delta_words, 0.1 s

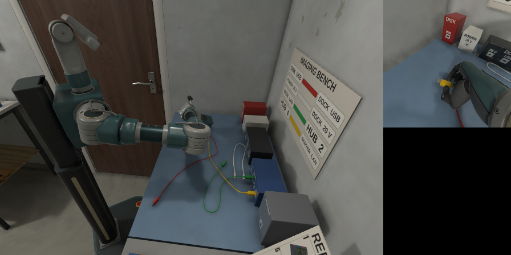R 71 665 932, -3 90 43, 100 0 7, 4, tips 18 33 107, 18 59 109, 6 45 63, -10 43 55, -22 41 51. Base. Camera 1509, -1 59 81, 100 1 0

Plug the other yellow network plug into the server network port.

R right 4 near 5 cw 1 close 4t501505498i501493496m500499501r500500500l500500500 B500500500
